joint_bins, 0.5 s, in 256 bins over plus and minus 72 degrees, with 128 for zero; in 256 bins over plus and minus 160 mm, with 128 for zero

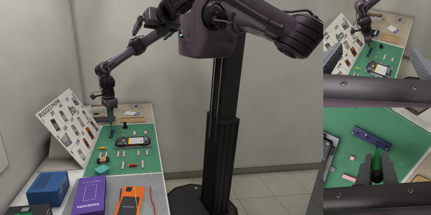R joints 53 34 -79 69 -68 -24 -82, 495 -206 99, 0 0 -100, 34 -94 0, 14. L joints -24 71 50 136 -63 43 -119, 352 173 557, 15 -88 -45, -99 -11 -13, 110. Torso joints 934. Base. Camera 566 939 562, -30 -89 -34, -95 32 0

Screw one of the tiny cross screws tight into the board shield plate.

127 127 129 127 128 127 134 0 128 128 128 128 128 128 128 255 128 128 128 128
